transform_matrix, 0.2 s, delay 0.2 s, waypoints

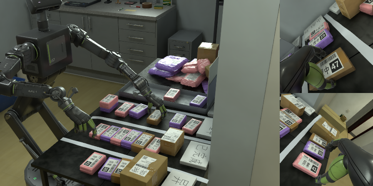R 558 -395 187, 8 1 -100, 100 2 8, 84, tips 15 -2 124, 24 96 125, 6 96 125, -10 40 66, -21 39 60. L 681 141 22, 7 0 -100, -100 -1 -7, 62, tips 15 -7 125, 24 -84 125, 6 -84 125, -10 -40 63, -21 -39 57. Base. Camera 1416 -1481 1073, -41 79 -45, 89 45 -2
right matrix: -0.017 0.997 0.075 0.558 1.000 0.016 0.007 -0.395 0.006 0.075 -0.997 0.187; gripper: 0.084; thumb: 0.015 -0.002 0.124; index: 0.024 0.096 0.125; middle: 0.006 0.096 0.125; ring: -0.010 0.040 0.066; little: -0.021 0.039 0.060
left matrix: 0.009 -0.997 0.071 0.681 -1.000 -0.009 0.002 0.141 -0.002 -0.071 -0.997 0.022; gripper: 0.062; thumb: 0.015 -0.007 0.125; index: 0.024 -0.084 0.125; middle: 0.006 -0.084 0.125; ring: -0.010 -0.040 0.063; little: -0.021 -0.039 0.057
base: 0.000 0.000 0.000

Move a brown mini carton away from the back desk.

right matrix: -0.004 0.997 0.082 0.559 1.000 0.004 0.008 -0.396 0.008 0.082 -0.997 0.187; index: 0.024 0.096 0.126; middle: 0.006 0.097 0.125; little: -0.022 0.039 0.059
left matrix: 0.023 -0.997 0.073 0.681 -1.000 -0.023 0.003 0.141 -0.002 -0.073 -0.997 0.052; gripper: 0.047; thumb: 0.017 -0.041 0.119; index: 0.022 -0.066 0.123; middle: 0.005 -0.068 0.122; ring: -0.010 -0.040 0.059; little: -0.021 -0.039 0.054
